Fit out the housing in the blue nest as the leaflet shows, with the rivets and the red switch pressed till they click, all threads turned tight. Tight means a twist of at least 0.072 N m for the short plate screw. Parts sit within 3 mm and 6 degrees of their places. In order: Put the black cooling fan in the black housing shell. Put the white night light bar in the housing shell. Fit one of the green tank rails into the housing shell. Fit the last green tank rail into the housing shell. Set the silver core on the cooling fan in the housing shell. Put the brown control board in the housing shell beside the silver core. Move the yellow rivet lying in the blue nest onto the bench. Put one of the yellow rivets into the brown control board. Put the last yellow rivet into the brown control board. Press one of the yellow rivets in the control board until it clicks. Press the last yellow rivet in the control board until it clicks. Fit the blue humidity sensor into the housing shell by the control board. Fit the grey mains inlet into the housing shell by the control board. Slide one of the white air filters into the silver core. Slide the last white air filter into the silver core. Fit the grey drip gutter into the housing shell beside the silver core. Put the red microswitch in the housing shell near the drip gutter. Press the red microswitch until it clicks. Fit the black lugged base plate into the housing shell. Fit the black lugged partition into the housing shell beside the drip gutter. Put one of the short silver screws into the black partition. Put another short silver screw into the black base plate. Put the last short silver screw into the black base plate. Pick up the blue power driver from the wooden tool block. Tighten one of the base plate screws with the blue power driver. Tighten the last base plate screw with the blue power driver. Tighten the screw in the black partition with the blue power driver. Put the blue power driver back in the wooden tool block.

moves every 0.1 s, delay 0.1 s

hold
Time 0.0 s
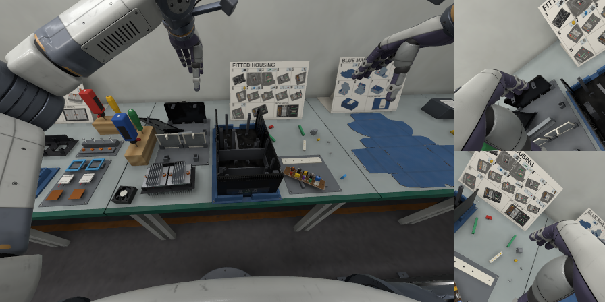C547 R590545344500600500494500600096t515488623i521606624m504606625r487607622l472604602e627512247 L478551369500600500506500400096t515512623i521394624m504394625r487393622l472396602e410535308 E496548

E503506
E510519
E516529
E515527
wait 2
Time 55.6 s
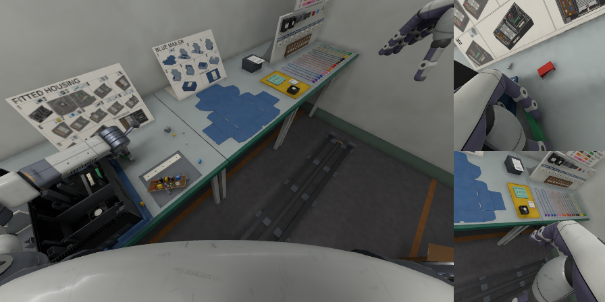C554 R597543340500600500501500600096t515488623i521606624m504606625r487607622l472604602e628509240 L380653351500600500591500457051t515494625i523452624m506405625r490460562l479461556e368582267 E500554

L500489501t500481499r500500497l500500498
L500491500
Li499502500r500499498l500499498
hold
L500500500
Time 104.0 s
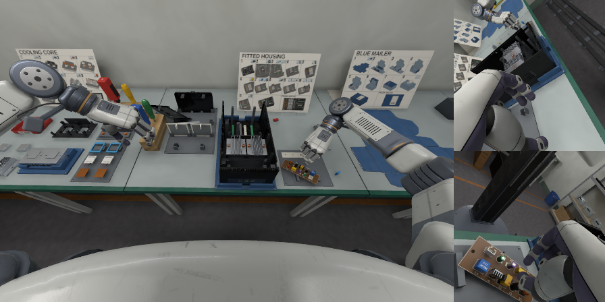C554 R582638333480597487439477424000t516535623i516558623m507543573r490540564l479539558e618582284 L428593324504600502400504495054t515488624i524419626m506418626r490460566l479461559e361562260 E500554

L446489489
L446489488500499502500
L448489488500499502500
L452490490499499502500
L462493492499499501500
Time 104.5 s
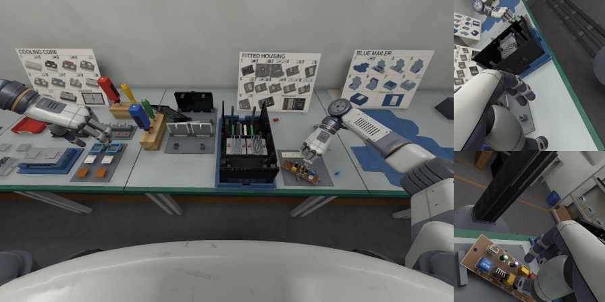C554 R582638333480597487439478424011t515528625i515565625m507543574r490540566l478539560e618583284 L401588318501600501400501493054t515488624i524419626m506418626r490460566l479461559e357552244 E500554

L473495495499499501500
L485497497
hold
hold
hold
hold
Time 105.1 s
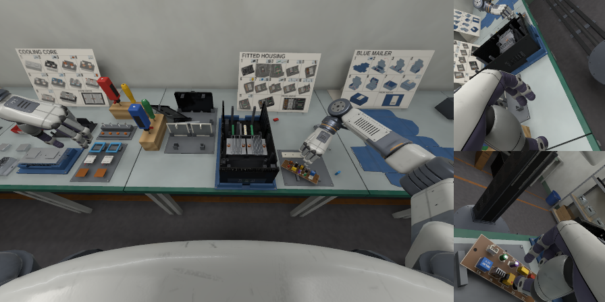C554 R582638333481597487439478424011t515528625i515565625m507543574r490540566l478539560e618583284 L391586316500600500400500492054t515488624i524419626m506418626r490460566l479461559e357550239 E500554

R499509501502500502500
R499517501504500503500
R500521500
R501517500502500501500
R500515500
R499513500
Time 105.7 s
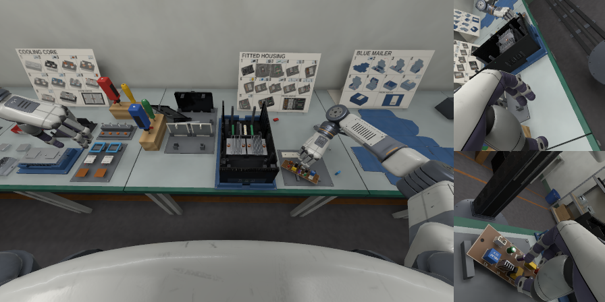C554 R581644333478597490440479423011t515528625i515565625m507543574r490540566l478539560e617585283 L391586317500600500400500492054t515488624i524419626m506418626r490460566l479461559e357550239 E500554

R500509500
R500504500
hold
Rt500507500
hold
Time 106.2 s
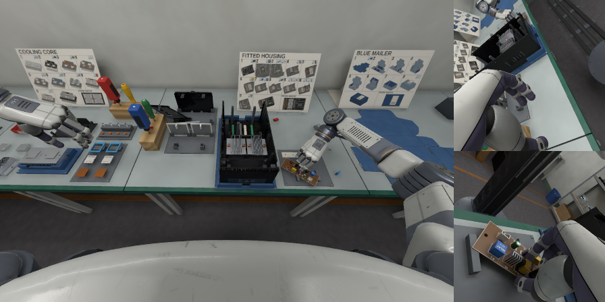C554 R581649333478597491440479423011t515528625i515565625m507543574r490540566l478539560e616587283 L392586317500600500400500492054t515488624i524419626m506418626r490460566l479461559e357550239 E500554

Rt500507500
Rt500507499
Rt500506499
Rt500502499i500497499
Rt500505498i501492498m500500499r500500499l501500499
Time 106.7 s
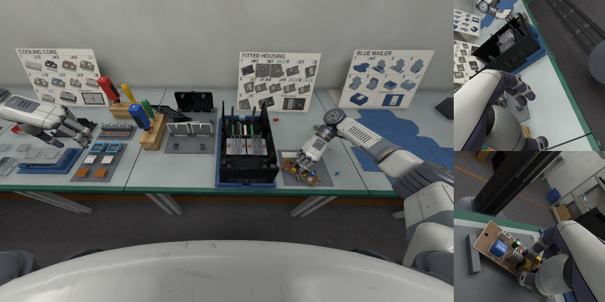C554 R581649333478597491440479423003t515537625i515566626m507543574r490540566l478539560e616587283 L392586317500600500400500492054t515488624i524419626m506418626r490460566l479461559e357550239 E500554

Rt501509497i502488497m500500497r500500497l501500497
Rt501512496i502488497
R500496500m500500497r500500497l501500497
R500491500i501490497m500500497r500500497l501500497
R500484500m500500497
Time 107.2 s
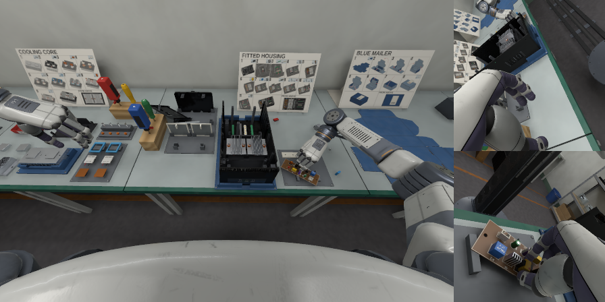C554 R581648333478597491440479423002t515537624i516563625m507543571r490540563l479539557e616587283 L392586316500600500400500492054t515488624i524419626m506418626r490460566l479461559e357550239 E500554

R500480500m500500497r500500497l500500498
R500477500
R500478500m500500497r500501497l500500498
R500485500
Rm500500497l500501498
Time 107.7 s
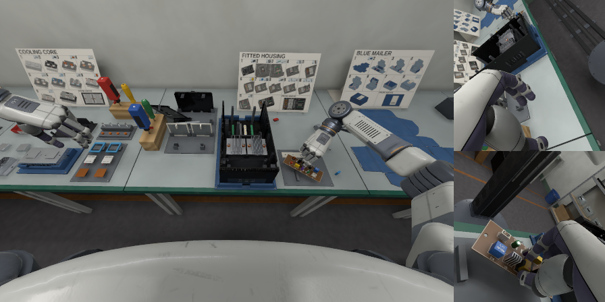C554 R581639333478597491440479423002t515537624i516563625m507544567r490540559l479539553e619584282 L392586317500600500400500492054t515488624i524419626m506418626r490460566l479461559e357550239 E500554

hold
Rm500501498r499501499l500501499
R500500500
R500493500
R500482500r500502499l500501499
R500467500e507486499
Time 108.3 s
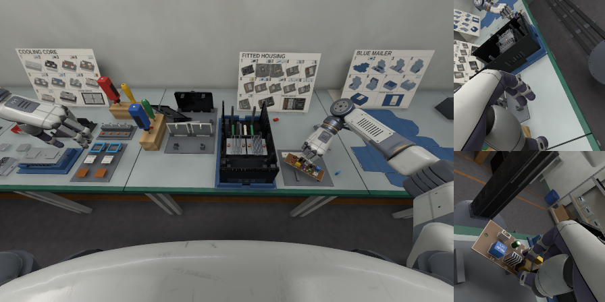C554 R581637333478597491440479423002t515537624i516563625m507545563r490541557l478541551e619583282 L392586316500600500400500492054t515488624i524419626m506418626r490460566l479461559e357550239 E500554

R500456500e508480500
R495449500500499500500e508474502
R484449499500496500500e504473507
R470459498500491500500e497477514
R456474498501487500500e487488522
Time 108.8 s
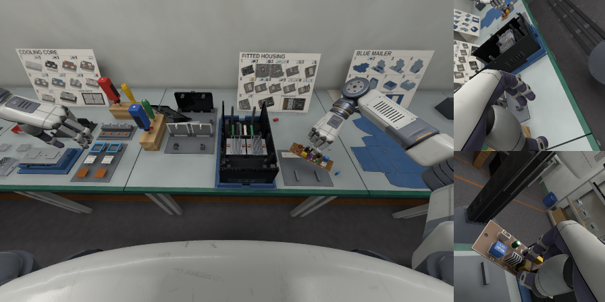C554 R579616333478597491441480422002t515537624i516563625m507545563r490543556l478542551e622573283 L391586317500600500400500492054t515488624i524419626m506418626r490460566l479461559e357550239 E500554

R446488498501485499500e480492527
R442495498501484499500e475496529
R442499498501484499500e471494531
R442500497502484500500e468495531
R443499497502484500500e464492532
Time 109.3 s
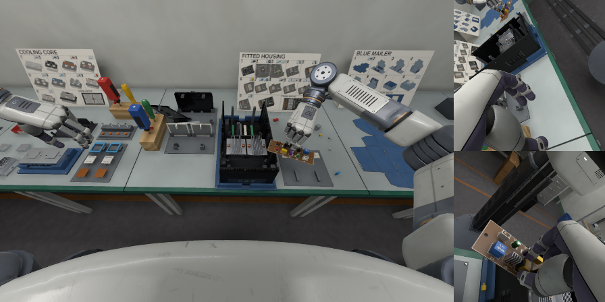C554 R554609332482598488462482409002t515537624i516563625m507545563r490543556l478542551e613569296 L392586317500600500400500492054t515488624i524419626m506418626r490460566l479461559e357550239 E500554

R443499497502484500500e461489531
R443503497502484500500e456492530
R445509497502484500500e453500526
R456521497501488500500e460509518
R473535498501493500500e473516509
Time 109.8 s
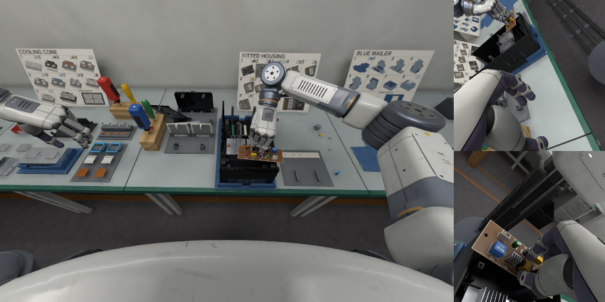C554 R526610331487598487489485402002t515537624i516563625m507545563r490543556l478542551e592565311 L392586317500600500400500492054t515488624i524419626m506418626r490460566l479461559e357550239 E500554

R490540500501497501500e487520501
R498535500e495516498
R500522500
R500510500
R500502500
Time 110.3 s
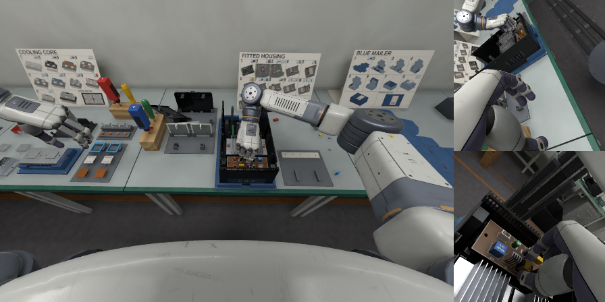C554 R518626330487598487496486401002t515537624i516563625m507545563r490543556l478542551e584573313 L391586316500600500400500492054t515488624i524419626m506418626r490460566l479461559e357550239 E500554

hold
hold
R500500500500500499500
R500502499
R500503499t502512496
